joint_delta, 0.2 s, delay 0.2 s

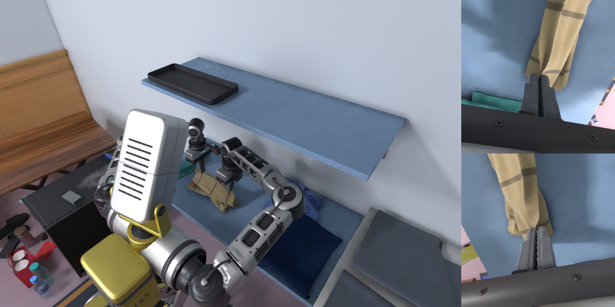R joints 107 11 -94 88 -72 86 -13, 419 34 83, 0 8 -100, 100 -1 -1, 2. L joints 91 48 -73 105 97 -105 -32, 425 197 84, -1 -4 -100, -100 1 1, 2. Torso joints 187. Base. Camera -152 -477 873, 59 51 -63, 64 -76 -3

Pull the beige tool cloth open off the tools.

R482479492407489509429498 L511458472407478515446503 T499 B500500500
